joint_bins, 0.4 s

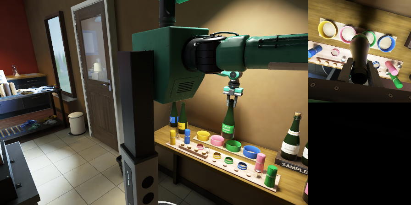R joints 98 71 -124 92 92 -63 72, 543 -531 314, 1 0 -100, -79 -61 -1, 63. L joints 83 15 -101 87 84 -78 93, 583 -5 328, -1 1 -100, 33 -94 -1, 32. Torso joints 864. Base. Camera -431 -683 700, 49 82 -30, 85 -52 -2

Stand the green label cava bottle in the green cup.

128 128 128 128 128 128 128 146 123 104 131 92 130 127 118 0 128 128 128 128
